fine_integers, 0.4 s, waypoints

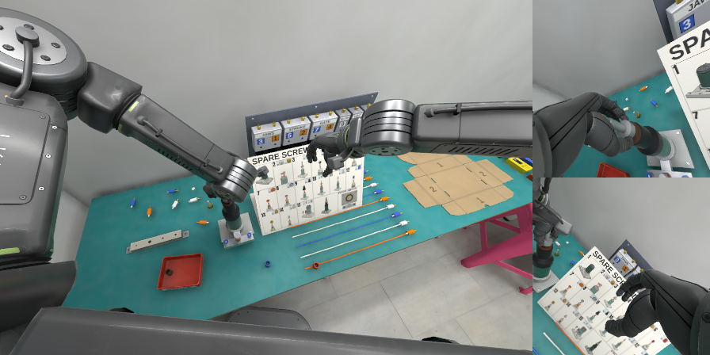R 461 -101 332, 0 0 -100, 87 50 0, 40, tips 12 13 105, 20 66 105, 5 65 105, -8 34 56, -18 33 50. L 423 141 221, -1 -2 -100, -65 -76 2, 21, tips 12 -23 104, 20 -56 106, 5 -56 104, -8 -36 47, -18 -35 43. Base. Head 4 52. Camera 128 4 700, 61 5 -79, 8 -100 0
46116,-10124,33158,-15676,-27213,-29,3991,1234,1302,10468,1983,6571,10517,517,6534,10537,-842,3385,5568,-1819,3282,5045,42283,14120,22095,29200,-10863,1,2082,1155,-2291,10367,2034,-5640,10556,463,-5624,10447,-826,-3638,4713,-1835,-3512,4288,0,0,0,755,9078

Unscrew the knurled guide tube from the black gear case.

46197,-10026,33121,-15677,-27224,67,3985,1228,1316,10490,1979,6580,10549,514,6552,10542,-845,3386,5434,-1802,3287,4949,42443,14184,22256,30987,-4882,10,575,1555,-3338,10081,1910,-4933,10357,464,-5095,10284,-834,-3661,4708,-1771,-3419,4383,-16,-48,-1,766,9074
